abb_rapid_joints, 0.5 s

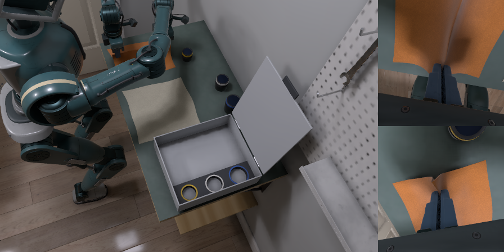R joints 92 -8 -99 60 -83 83 -112, 490 101 62, 0 0 -100, -2 -100 0, 2. L joints 98 36 -102 135 89 -81 96, 290 104 63, 1 1 -100, -2 -100 -1, 2. Torso joints 317. Base. Camera 167 -817 1119, 23 42 -87, 93 -36 7
T_ROB_R: MoveAbsJ [92.4,-8.0,-98.6,59.6,-83.5,83.4,-111.9], vmax, fine, tool0;
T_ROB_R: g_MoveTo 2.3;
T_ROB_L: MoveAbsJ [97.7,36.5,-102.2,134.8,88.8,-80.9,96.4], vmax, fine, tool0;
T_ROB_L: g_MoveTo 2.5;
Set_torso [316.6];
Set_base [0.0,0.0,0.0];

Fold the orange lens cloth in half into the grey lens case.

T_ROB_R: MoveAbsJ [101.9,-4.0,-92.6,57.9,-77.8,93.5,-117.3], vmax, fine, tool0;
T_ROB_R: g_MoveTo 0.0;
T_ROB_L: MoveAbsJ [109.2,30.0,-90.7,124.5,108.8,-88.4,93.6], vmax, fine, tool0;
T_ROB_L: g_MoveTo 0.0;
Set_torso [315.2];
Set_base [-0.1,-0.2,0.0];
